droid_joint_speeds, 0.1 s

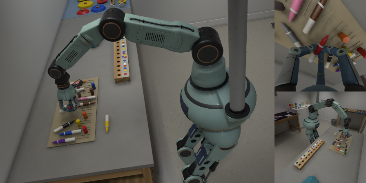R joints 8 58 65 1 48 -108, 637 -94 838, 6 -1 -100, -16 99 -2, 13, tips 0 -20 146, 9 8 143, -8 8 143. Torso joints 300. Base. Camera 242 904 1720, 4 -77 -64, -99 6 -13

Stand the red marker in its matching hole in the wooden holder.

[0.07, -0.02, -0.23, -0.58, 0.93, -0.11, 1.00, 0.000, 0.000, 0.000, 0.000, 0.000, 0.000, 0.000, 0.000, 0.000, 0.000, 0.000, 0.000, 0.00]
